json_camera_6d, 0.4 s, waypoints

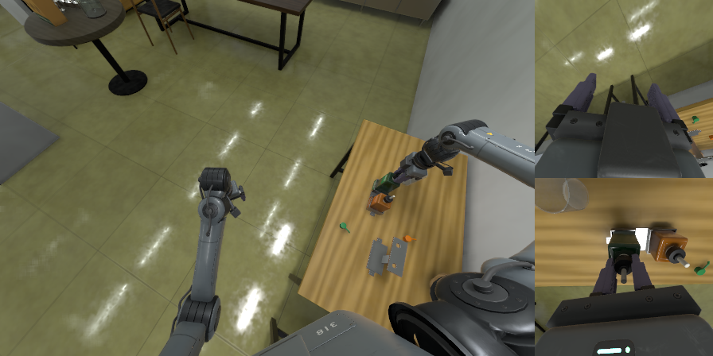R 572 -6 776, 0 42 91, -31 86 -40, 29. L -144 93 689, 0 42 91, 92 -35 16, 94. Camera 1571, 0 -42 -91
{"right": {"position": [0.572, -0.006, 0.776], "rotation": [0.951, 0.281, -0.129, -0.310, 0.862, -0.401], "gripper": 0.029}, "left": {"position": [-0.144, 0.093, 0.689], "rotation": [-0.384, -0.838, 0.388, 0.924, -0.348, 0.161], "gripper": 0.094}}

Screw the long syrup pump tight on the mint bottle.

{"right": {"position": [0.572, -0.006, 0.777], "rotation": [0.375, 0.841, -0.390, -0.927, 0.340, -0.158], "gripper": 0.019}, "left": {"position": [-0.144, 0.093, 0.689], "rotation": [-0.384, -0.838, 0.388, 0.923, -0.348, 0.161], "gripper": 0.094}}
